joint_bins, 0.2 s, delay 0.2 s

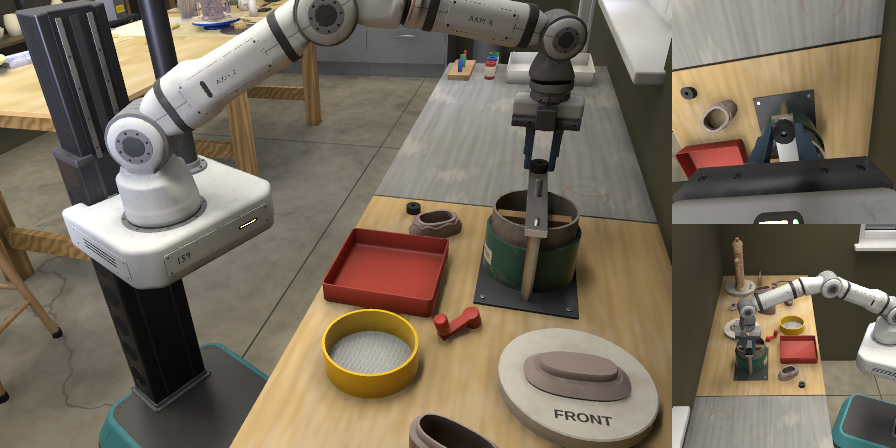R joints -39 55 50 0 76 -71, 619 449 169, 0 0 -100, 94 34 0, 30. Torso joints 481. Base. Camera 960 -452 594, -60 62 -51, 75 66 -6

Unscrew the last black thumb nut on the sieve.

128 127 130 127 127 41 46 128 128 128 128
